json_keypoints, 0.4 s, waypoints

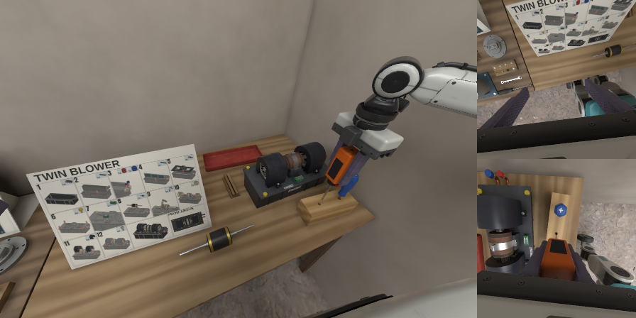R 383 -376 222, 0 0 -100, -100 -2 0, 42. L 329 320 388, 0 0 -100, 0 -100 0, 128. Base. Camera 151 -21 564, 72 -19 -67, -25 -97 0
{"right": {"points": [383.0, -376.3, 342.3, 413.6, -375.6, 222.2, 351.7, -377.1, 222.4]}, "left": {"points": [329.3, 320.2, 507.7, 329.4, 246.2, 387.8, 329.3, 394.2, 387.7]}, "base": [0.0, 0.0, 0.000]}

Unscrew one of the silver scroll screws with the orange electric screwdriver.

{"right": {"points": [383.1, -376.2, 443.1, 408.8, -375.7, 323.1, 357.0, -376.9, 323.1]}, "left": {"points": [328.8, 320.5, 507.8, 329.0, 246.4, 387.8, 328.8, 394.4, 387.8]}}
